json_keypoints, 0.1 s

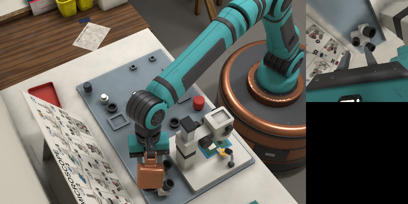R 896 260 112, 11 22 -97, -90 44 0, 42. Camera 1164 743 1183, -30 -51 -80, -85 53 -2
{"arm": {"points": [883.6, 233.9, 228.8, 924.3, 246.3, 112.4, 868.5, 273.4, 112.3]}}

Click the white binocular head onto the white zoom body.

{"arm": {"points": [883.6, 232.9, 204.9, 924.4, 245.2, 88.5, 868.7, 272.3, 88.4]}}
